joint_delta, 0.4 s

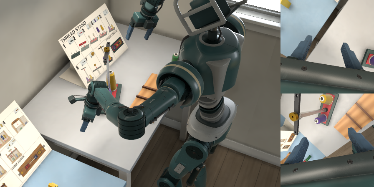R joints 118 23 -85 112 -76 83 121, 375 10 391, 27 20 -94, -45 -84 -31, 90. L joints 11 104 -22 128 -105 65 71, 368 426 203, 30 17 -94, 51 -86 0, 67. Torso joints 479. Base. Camera -412 1210 1404, 39 -61 -69, -84 -55 1

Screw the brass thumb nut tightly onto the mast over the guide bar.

done
